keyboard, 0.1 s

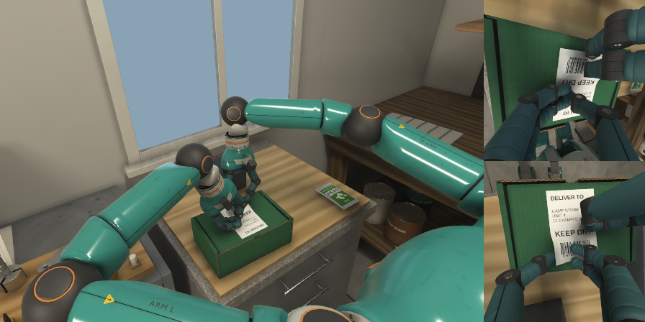R -20 512 636, 2 97 -23, -86 -10 -50, 21, tips 0 -22 145, 12 16 146, -12 16 146. L -33 524 565, 29 92 26, 75 -39 53, 0, tips 0 6 144, 12 2 144, -12 2 144. Base. Camera 1504, -2 53 85, 100 3 0

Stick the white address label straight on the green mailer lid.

R> x21 thumb 0 5 -3 index 0 -4 -2 middle 0 -4 -2
